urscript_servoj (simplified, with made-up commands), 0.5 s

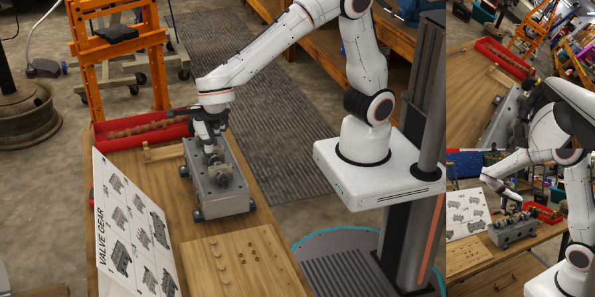R joints -15 13 104 -64 95 90, 558 -3 151, -1 0 -100, -4 -100 0, 3, tips 24 49 155, 25 85 157, 9 62 100, -14 56 90, -30 56 80. Torso joints 472. Base. Camera 758 1172 958, -17 -81 -56, -97 24 -5
servoj([-0.2609, 0.2214, 1.8068, -1.1155, 1.6539, 1.5713])
rq_move(249)
set_thumb([0.024, 0.049, 0.155])
set_index([0.025, 0.085, 0.157])
set_middle([0.009, 0.062, 0.100])
set_ring([-0.014, 0.056, 0.090])
set_little([-0.030, 0.056, 0.080])
set_torso([0.472])
set_base([0.000, 0.000, 0.0000])

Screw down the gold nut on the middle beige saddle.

servoj([-0.1676, -0.0713, 2.1436, -0.9694, 0.9066, 1.1167])
set_thumb([0.024, 0.050, 0.155])
set_index([0.025, 0.084, 0.157])
set_middle([0.009, 0.062, 0.105])
set_ring([-0.014, 0.057, 0.094])
set_little([-0.030, 0.055, 0.084])
set_base([0.000, 0.000, -0.0002])
